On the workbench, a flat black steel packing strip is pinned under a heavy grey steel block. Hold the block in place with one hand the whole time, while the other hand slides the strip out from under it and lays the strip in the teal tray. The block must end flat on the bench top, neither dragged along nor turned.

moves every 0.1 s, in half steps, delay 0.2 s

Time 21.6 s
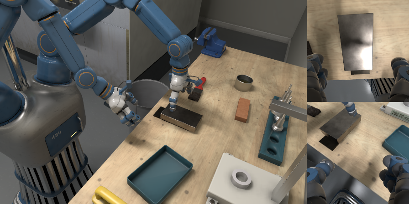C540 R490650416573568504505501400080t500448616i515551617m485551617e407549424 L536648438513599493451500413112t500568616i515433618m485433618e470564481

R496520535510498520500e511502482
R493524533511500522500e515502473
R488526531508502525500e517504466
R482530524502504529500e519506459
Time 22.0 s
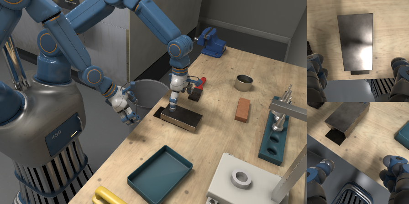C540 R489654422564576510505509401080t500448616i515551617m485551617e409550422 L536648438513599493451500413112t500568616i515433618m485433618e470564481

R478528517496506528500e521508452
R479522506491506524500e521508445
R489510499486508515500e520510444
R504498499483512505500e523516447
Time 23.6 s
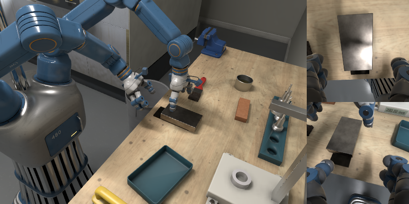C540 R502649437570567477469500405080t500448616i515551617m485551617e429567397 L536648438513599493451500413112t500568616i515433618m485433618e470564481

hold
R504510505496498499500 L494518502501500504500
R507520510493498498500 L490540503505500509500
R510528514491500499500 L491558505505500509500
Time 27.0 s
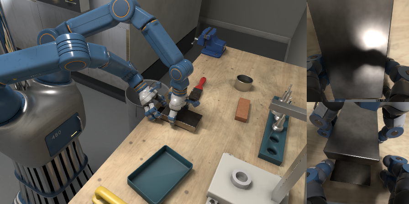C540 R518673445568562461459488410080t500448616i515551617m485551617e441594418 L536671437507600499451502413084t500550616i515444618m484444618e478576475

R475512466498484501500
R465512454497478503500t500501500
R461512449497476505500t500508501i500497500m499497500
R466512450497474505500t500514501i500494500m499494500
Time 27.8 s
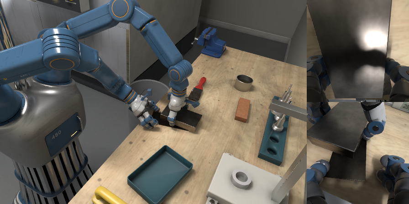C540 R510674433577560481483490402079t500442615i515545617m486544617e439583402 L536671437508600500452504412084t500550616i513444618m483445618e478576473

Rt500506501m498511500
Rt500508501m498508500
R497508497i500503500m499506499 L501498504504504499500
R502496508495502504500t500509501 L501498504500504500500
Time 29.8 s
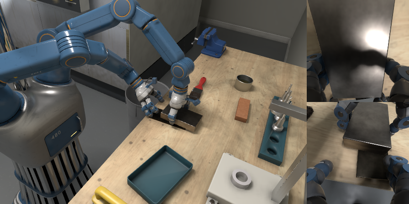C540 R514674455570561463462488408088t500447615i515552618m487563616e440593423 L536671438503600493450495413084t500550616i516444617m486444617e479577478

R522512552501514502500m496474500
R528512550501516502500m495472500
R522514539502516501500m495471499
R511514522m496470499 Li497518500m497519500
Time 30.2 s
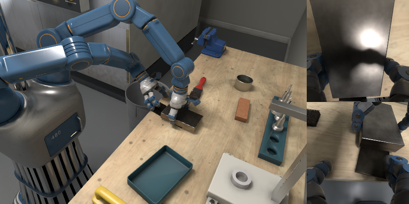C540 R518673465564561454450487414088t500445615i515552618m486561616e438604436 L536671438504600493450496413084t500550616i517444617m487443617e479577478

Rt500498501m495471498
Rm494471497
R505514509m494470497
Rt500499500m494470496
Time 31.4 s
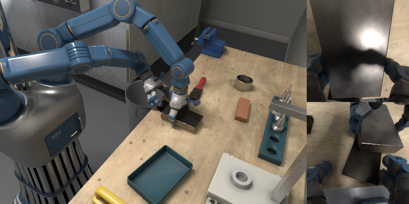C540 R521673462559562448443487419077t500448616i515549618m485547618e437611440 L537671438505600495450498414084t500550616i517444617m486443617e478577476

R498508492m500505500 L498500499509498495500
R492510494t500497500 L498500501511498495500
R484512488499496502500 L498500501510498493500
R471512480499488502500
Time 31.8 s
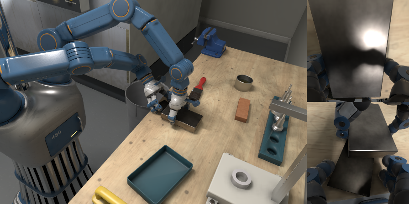C540 R521674456559561447440489421078t500449616i515550618m485550618e439609435 L536671437506600498450502413084t500549616i516443617m485442617e478576475

R460512472499480502500t500499500
R458512471497478505500t500505500i500498500m499498500 L500500500
R462510470497478505500t500511501i500495500m498495500 L501500502508500498500
R465510469497476505500t500516501i500492500m498492500
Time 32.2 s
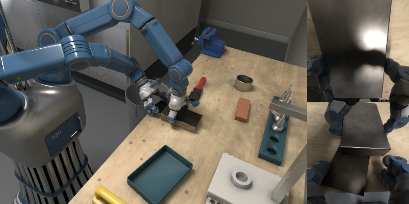C540 R516674452565561454448490415087t500441615i515550618m487550617e440600428 L536671437508600500451503413084t500549615i514443617m483443617e477575474

R467510468497476505500t500516501i500493500m498493500
R468510464497478505500t500511501i500497500m498498500
R471510461497480503500t500506500i500501500m498502500
R475510460497478503500t500503500i500503500m497505500
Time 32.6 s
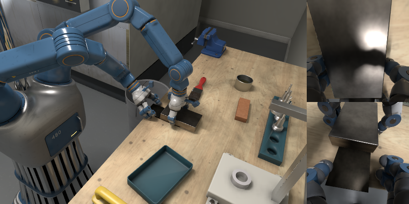C540 R510674447572561466464490407073t500447616i515544618m487542617e440589418 L536671437508600500451504413084t500550615i513443618m483444617e478576473

R477510459495478504500t500502500i500504500m497506500
R478510456495478504500t500502500i500504500e497484449
R480510462497482505500m498504501
R487512477497490505500t500504501i500503500
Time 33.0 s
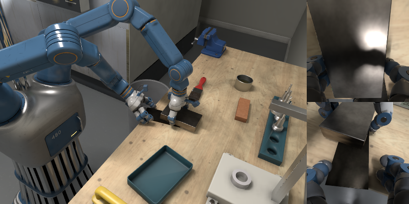C540 R505674440576560478480490403079t500444615i515546618m486545617e439583409 L536671437508600500451504413084t500550615i513443618m483444617e478576473

Rm498503500 Lt500481498i502519500m503518500
R496510493t500504501
Rt500506501i500500499m498501500
R501506496i500499500
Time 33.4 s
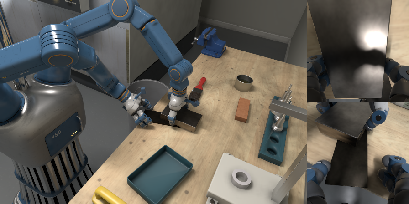C540 R504674437577561483486490402083t500443615i515549618m487547617e438581403 L536671437508600500451504413084t500550615i514443618m483444617e478576473

R516496504496502501500t500506501i500501500m498502500 L500500500502502499500
R531490512496504501500t500504500i500503500m498503500 L500500500498502501500
R536494516496506501500t500502500m499504500 L500500500496502501500e504506513
R531502518498504501500 L500500500495502504500
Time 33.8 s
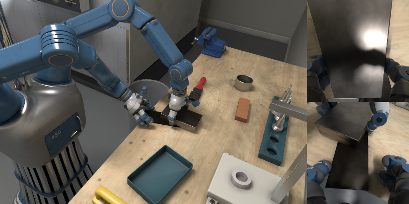C540 R506673437577562481484489402081t500445616i515549617m485548617e438581403 L536671437507600499452502413084t500550615i514443618m484444617e478576474

R516506510i500502500 L500500500493502504500
R504508505 L501500498493502504500
R500510508 L499500498491500505500
R503512522500504500500 L499502498489500505500
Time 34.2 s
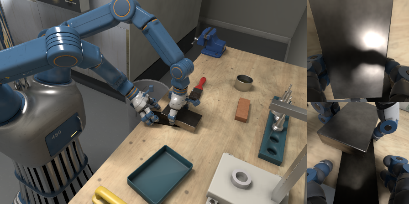C540 R511674440576562479482488402082t500446616i515552617m485552617e439584407 L536671438505600496451499413084t500551616i515444617m484444617e478577477

R504512541498512501500
R503512551499518502500
R501512552499520502500t500495500
R503512545497520503500m500494501
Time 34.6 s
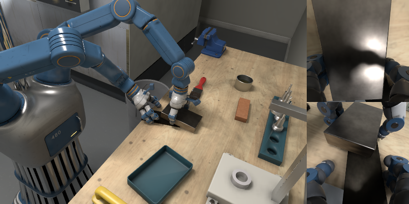C540 R512674445575561474476489404081t500450616i515552617m485556617e440587412 L536670438503600493451496413084t500550616i515444617m485444617e479578478

R505512543499520502500t500493500m499491501
R507512542499520502500m499490501 Li500517500m499518501
R508512541499520502500t500492500m499489501
R512512540499520504500t500492500m499488501
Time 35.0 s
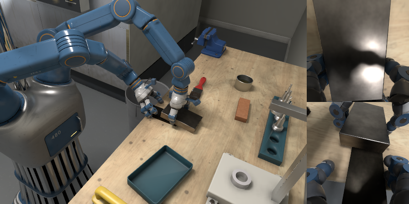C540 R513674453570561462460490409083t500449616i515552617m485559616e440593423 L536670438504600493451496413084t500550616i516444617m486444617e479578478

R514512540497520505500m499487501
R516512539497520503500t500493499m499487501
R519512536499520502500m499488501
R517514528499518502500m499489500
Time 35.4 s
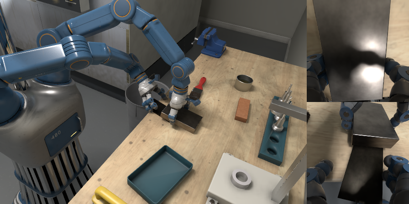C540 R516674461562561451446489417084t500447616i515552617m485555617e439602434 L536671437504600493451496413084t500550616i516444617m486444617e479578478

R509514516
Rm499489500
hold
Rm499491501
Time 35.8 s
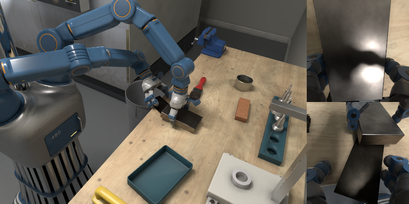C540 R518674465557561445437489423084t500445616i515552617m485552617e435616445 L536671437504600493451496413084t500550616i516444617m486444617e479578478

R501510498499500502500i500501500m499492501
R503500482499504502500 L500502500498500501500
R506492465499508502500m499493501 L500502500502500499500
R507494456499510502500t500499500m499496500 L500502500502500499500
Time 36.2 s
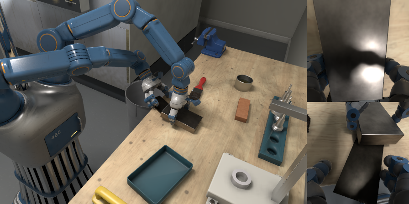C540 R518674465556561445436489424085t500443616i515552617m485550617e435615444 L536671437504600494451496413084t500550616i516444617m486444617e479578478

R505500461498510501500t500503501m500502500 L500500500501500498500
R502506480t500504501m500506500 L500500500503498497500
R498510494m501507500 L500500500505500496500
R492510494 L500500500507500496500
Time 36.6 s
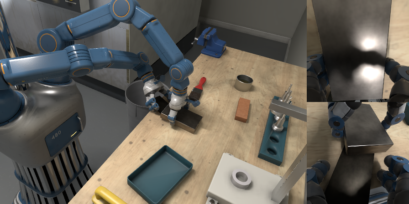C540 R520673456552561440432488428084t500442616i515553617m484546618e437614440 L536671437507600498451502413084t500550616i515444617m485444617e478577475

R484512490501496502500t500503500m500504499 L501500502507498496500
R471512486499486502500t500502500i500499500m500501499
R461512483497478505500t500505501i500497500m499498500 L501500502i499518500m498518500
R459510481497476505500t500508501i500495500m499495500
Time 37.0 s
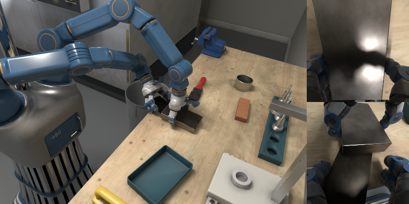C540 R518674455554561442433490426087t500442616i515553617m486552618e438611438 L536671437508600500451504413084t500550616i516444617m485443618e478576474

R461510481497476505500
R464510480497474505500i500498500
R468510478497474505500t500506501m498501500
R470510476497474505500t500505501i500502500
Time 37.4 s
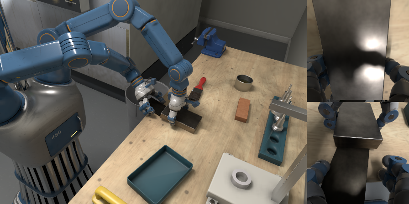C540 R511674452564560453447490416084t500441615i515549617m487548617e440597428 L536671437508600500451504413084t500550616i514444617m484444618e478576474

R469510474497474505500t500504501m498503500
R470510471497474505500t500503501m498503500
R475510472497478505500i500502500m498503500 Li502517500m501517500
R482510482497488505500
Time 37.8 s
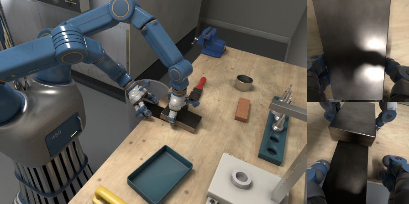C540 R506674447572560466464490407085t500441616i515550617m487548617e439588419 L536671437508600499451503413084t500551616i514444617m484444618e478576474

R491510492t500505500i500503500m498504500
Rt500506500i500502500m497505500
Rt500507500m497505500
R493506498497498503500t500506501i500502500m496507500
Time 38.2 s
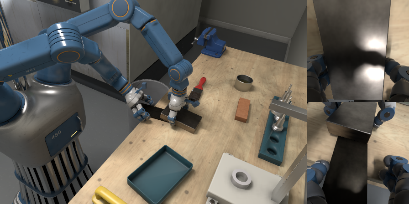C540 R504674445574561471472490405087t500441615i515552617m487550617e439584414 L536671437508600500451503413084t500551616i515444617m484444618e478576474

R487496506t500506501 L501500502504502499500
R482490516494496502500m495505500 L501500502502502499500
R481492527494494502500m498502500 L501500502500500500500
R481502527m500499500 L501500502498500501500
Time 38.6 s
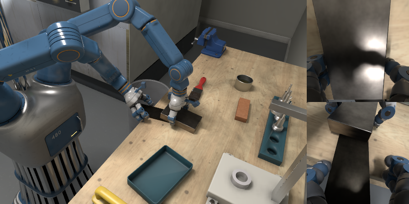C540 R502674446573562471473488405087t500444616i515554618m485556617e438584415 L536671437507600499451502413084t500550616i514444617m484444618e478576475

R489514518498498501500t500498500m502498500 L501498502498502501500
R496518507t500497500
L500500500500500500500
R500502500m500499500
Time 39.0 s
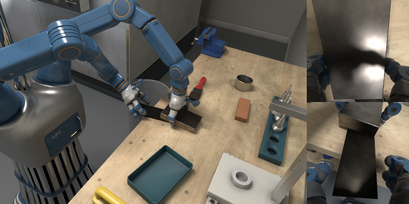C540 R499675450574561472475485404086t500446616i515554618m484556617e438584418 L536671437506600497451500413084t500551616i515444617m484444618e478577476

Rm500499500
hold
Rt500503500i500496500m500496500 L501498502
Rt500509500i500491500m500490500
Rt500512500i500488500m500488500 L500496500
Rt500511500i500488500m500488500 L500494500
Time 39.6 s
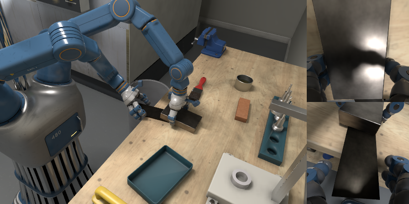C540 R499676450574561472475485404086t500445616i515553618m485554617e438585419 L536671437506600497451500413084t500551616i515444617m484444618e478576476

Rt500511500i500489500m500489500 L501492502
Rt500502500i500499500m500498500 L500490500
Rt500507498i500496499m500493499
Rt500514497i500492498m500487498
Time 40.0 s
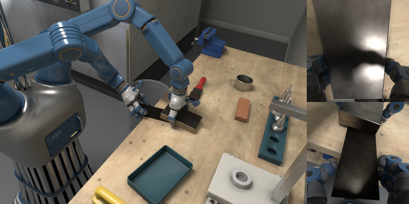C540 R499676450574561472475485404064t500456616i515541618m485544617e438585419 L536671437506600497451500413084t500551616i515444617m484444618e478576476

Rt500516495i500489497m500484497 L500490500
Rt500519495i500487497m500480496
Rm501479496
Rt500517496
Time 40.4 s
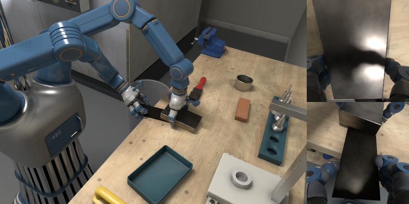C540 R499676450574561472475485404058t500459616i515534616m484545617e438585419 L536671437506600497451500413084t500551616i515444617m484444618e478576476

R497498503500502500500t500515496i500499500m501481497
R494498514502512499500t500513497i500502501m501482497
R494498527502520499500t500511497i500503501m501483497
R492498536502522499500t500510498i500503501m500483497
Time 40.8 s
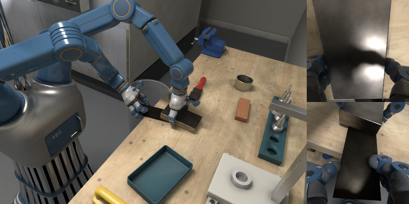C540 R499676451573562471475484404053t500460615i515526614m484545618e438585419 L536671437506600497451500413084t500551616i515444617m484444618e478576476

R489496539500522500500
R489496539500522500500m499481497
R489498539502520499500
R490498536502522499500 L500488500498500501500
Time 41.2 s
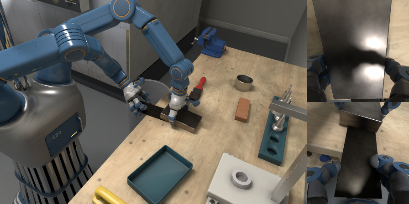C540 R499676456568561460460485410054t500460616i515529615m486546618e438590427 L536671437506600497451500413084t500551616i515445617m484444618e478576476

R491498532500520500500
R492498521m499482497
Rt500510498
R493498504502500501500
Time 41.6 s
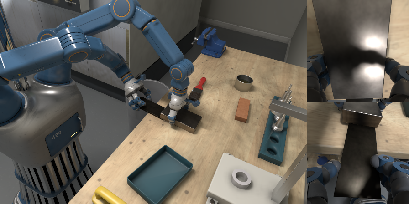C540 R499676463561561449446485417055t500460616i515529615m485546618e437596435 L536671437505600498451501413084t500551616i515445617m484444618e478576476

R493498504
Rm500483497
Rt500507498m500489498 Lt500479497m501516500
Rt500502500m500497500
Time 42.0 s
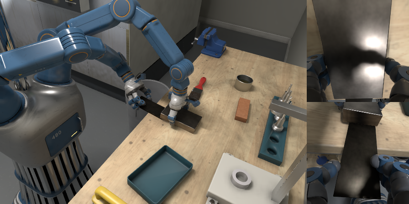C540 R499676463560562449445485418055t500460616i515529615m485546618e437597436 L536671437505600498451501413084t500551616i515445617m484444618e478576476

Rt500499500i500501500m500501500
Rt500499500i500502500m500501500
Rt500498500i500503500m500502500
Rt500497500i500503500m500502500
Rt500493500i500511501m500507500
Rt500492500i500516502m500508500
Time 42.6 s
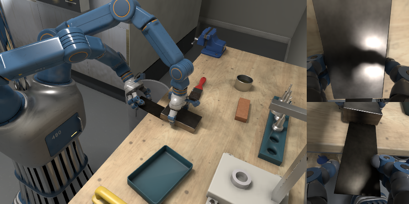C540 R498676464560562449445485418059t500458616i515531615m485548618e437596436 L536671437506600497451501413084t500551616i515445617m485444618e478576476

Ri500515502m500505500
Ri500511501m500501499
R500500500502500501500m500498499
R501504498509502508500m500497499
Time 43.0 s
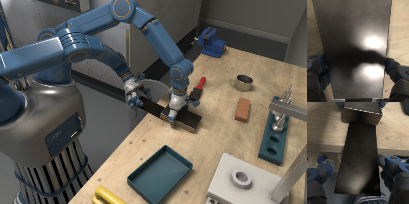C540 R498676464560562449445485418075t500451616i515543617m485554618e437596436 L536671437506600497451501413084t500551616i515445617m485444618e478576476

R504506493517504516500m500496500
R505508490524504522500
R505510490526504523500m500498500
R505510490526504523500
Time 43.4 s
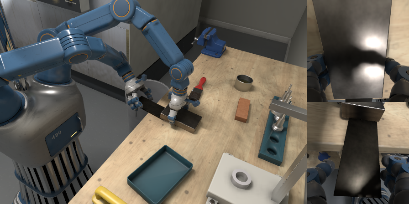C540 R499677463555569453445487417078t500449616i515549618m485552617e438596432 L536671437506600497451501413084t500551616i515445617m485444618e478576476

R506510492524506524500
R506510492524506524500
R505512490526504523500
R507510489525504521500
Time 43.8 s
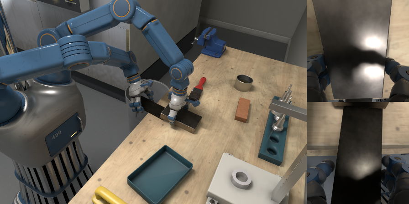C540 R501679461539585466444493418077t500449616i515549618m485550617e441597422 L536671437506600497451501413084t500551616i515445617m485444618e478576476

R508508491523504520500
R508508491518502518500
R506506492514502512500
R503502497
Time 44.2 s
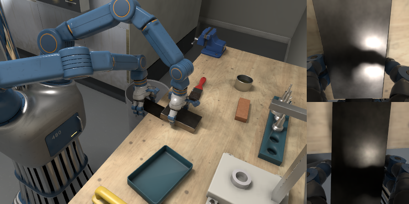C540 R503682459523596482442498419077t500449616i515549618m485550617e444602413 L536671437506600497451501413084t500551616i515445617m485444618e478576476

hold
R498498501500500500500
hold
Rt500504500i500496500m500496500
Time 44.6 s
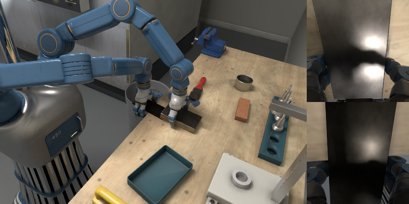C540 R504683458517598488441500419077t500449616i515549618m485550617e445604411 L536671437506600497451501413084t500551616i515445617m485444618e478576476

Rt500505500i500495500m500495500
Rm500495500
Rt500505500i500495500m500495500
Rt500505500i500495500m500495500
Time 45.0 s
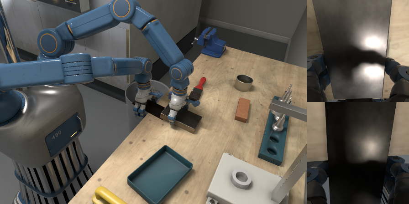C540 R504683457517598488441500419071t500452616i515546618m485547617e445604411 L536671437506600497451501413084t500551616i515445617m485444618e478576476

Rt500505500i500495500m500495500
Rt500505500i500495500m500495500
Rt500505500i500495500m500495500
Rt500505500i500495500m500495500
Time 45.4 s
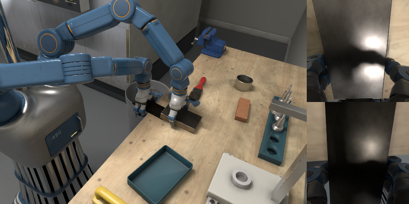C540 R504683457517598488441500419061t500458616i515541618m485542617e444604411 L536671437506600497451501413084t500551616i515445617m485444618e478576476

Rt500500499i500495500m500495500
Rt500499500i500495500m500495500
Ri500494500m500495500
Ri500495500m500495500
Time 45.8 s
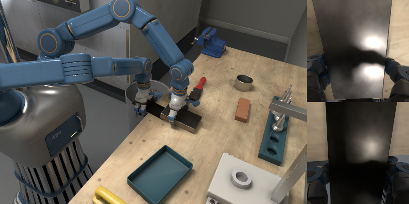C540 R504683458517598488441500419053t500460616i515536618m485536617e445604411 L536671437506600497451501413084t500551616i515445617m485444618e478576476

Ri500494500m500495500
Ri500494500m500495500
Ri500499500m500495500
Rm500495500
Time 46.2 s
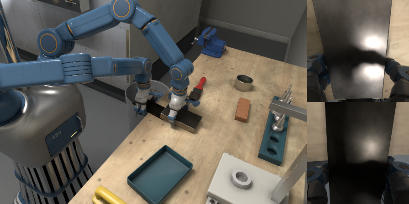C540 R504683457517598488441500419049t500459616i515531618m485531617e444604411 L536671437506600497451501413084t500551616i515445617m485444618e478576476

Rm500495500
Rm500495500
Rt500506499i500494498m500497499
Rt500513497i500489496m500492496
